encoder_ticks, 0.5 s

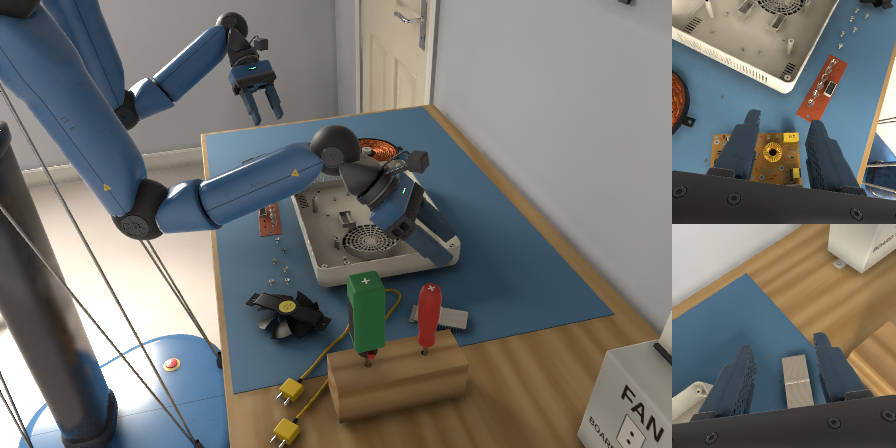R joints 13 12 102 -13 -66 -164, 633 -396 159, 67 -38 -64, -50 -87 -1, 56. L joints 19 -1 120 48 -111 111, 437 172 159, 21 -66 -72, -95 -30 -1, 45. Torso joints 715. Base. Camera 322 -1040 690, 18 80 -57, 97 -24 -3
2201,2181,3209,1896,1303,188,56,2260,2040,3419,2598,780,3308,45,715,0,0,2048

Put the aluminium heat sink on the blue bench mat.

done
